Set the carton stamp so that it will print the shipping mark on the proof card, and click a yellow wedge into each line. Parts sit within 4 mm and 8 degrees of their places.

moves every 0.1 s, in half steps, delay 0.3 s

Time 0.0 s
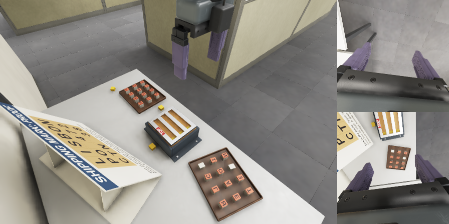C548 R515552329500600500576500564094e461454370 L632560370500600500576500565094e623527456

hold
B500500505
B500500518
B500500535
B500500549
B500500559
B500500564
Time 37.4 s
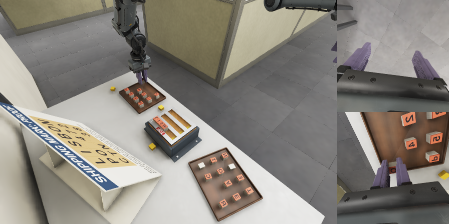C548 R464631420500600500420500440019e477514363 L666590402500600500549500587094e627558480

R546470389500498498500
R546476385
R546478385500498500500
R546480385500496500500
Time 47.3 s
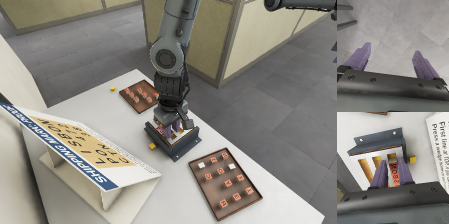C548 R500617332500600500423500436025e519476341 L666590402500600500549500587094e627557480

R429502597e470532497
R426512598500498500500
R428516599
R431518597
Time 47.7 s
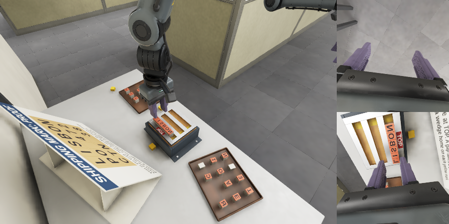C548 R487610349500600500423500436033e520471342 L666590402500600500549500587094e627557480

R428518599
R428516599
R429516597
R429520595
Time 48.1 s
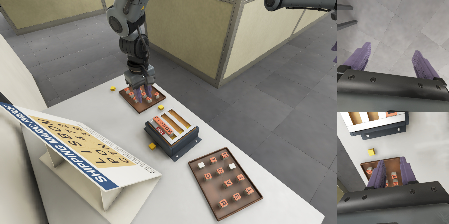C548 R472613371500600500424500435033e508482343 L666590402500600500549500587094e627558480

R432528593
R435538590
R449546570
R469552544
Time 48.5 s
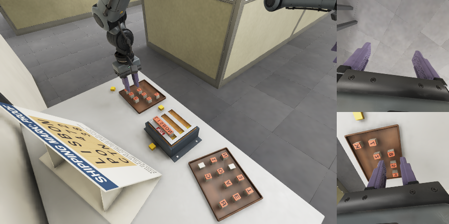C548 R456617393500600500424500435033e493496349 L666590402500600500549500587094e627558480

R485548519
R495534505
R498518500
hold
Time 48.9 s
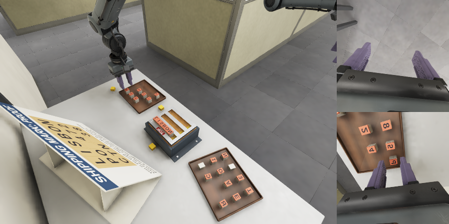C548 R446628406500600500424500435033e480510359 L666590402500600500549500587094e627558480

hold
hold
R502514500
R502526500500498500500
R502526500
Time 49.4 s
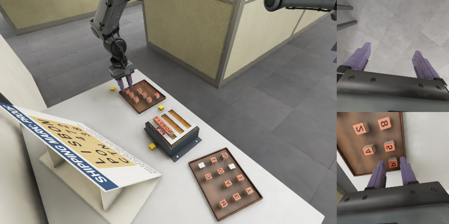C548 R446631406500600500424500435033e478512361 L666590402500600500549500587094e627558480

R500518500500500500478
R500510498
hold
hold
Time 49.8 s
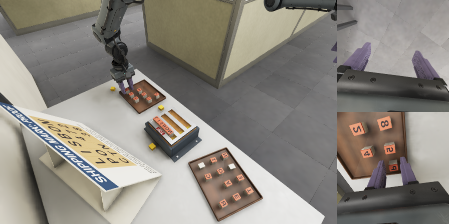C548 R446636407500600500424500435033e478515363 L666590402500600500549500587094e627558480

R500500500
hold
R500496500
R502470498
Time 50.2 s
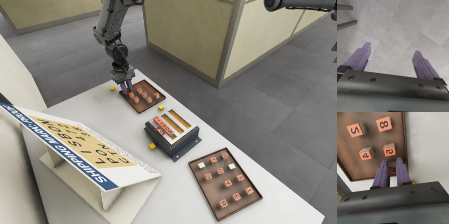C548 R446637406500600500424500435019e477515363 L666590402500600500549500587094e627558480

R506440491500500500490
R523418470
R544410451
R563428428
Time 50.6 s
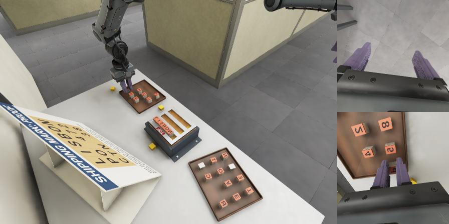C548 R447632406500600500424500435019e478514362 L666590402500600500549500587094e627558480

R577456415
R586478409
R587490405e568424472
R587496405
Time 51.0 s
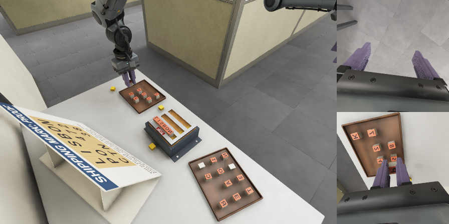C548 R457616393500600500424500435018e489499351 L666590402500600500549500587094e627558480

R585496404500502500500
R585498406 L500500500
R582502408
R566512425
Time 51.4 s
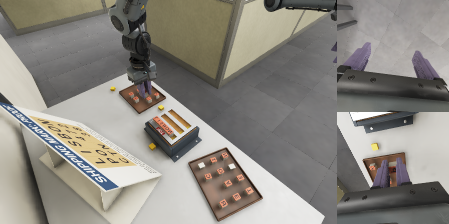C548 R477613372500600500424500435018e505483344 L666590402500600500549500587094e627558480

R547520445
R527524471
R508522492
R500514500
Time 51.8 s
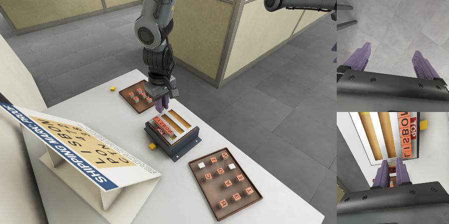C548 R493615354500600500424500436018e513473343 L666590402500600500549500587094e627558480

hold
hold
R500500502
hold
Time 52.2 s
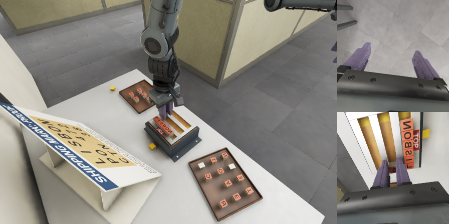C548 R495619352500600500424500436018e511476343 L666590402500600500549500587094e627558480

hold
R500502502
R498506502
R498508502
R500510500
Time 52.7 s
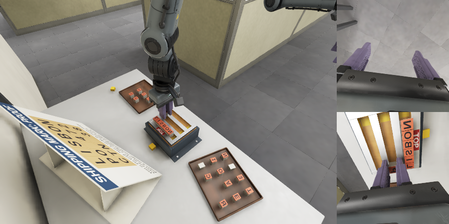C548 R495619352500600500424500436018e511476343 L666590402500600500549500587094e627558480

R500512500
R497512503
R497508503
hold
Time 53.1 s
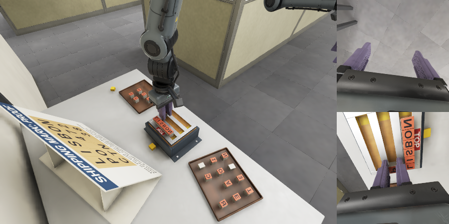C548 R495620352500600500424500436018e510477343 L666590402500600500549500587094e627558480

hold
R500502500500500500510
R500502500500500500507
hold
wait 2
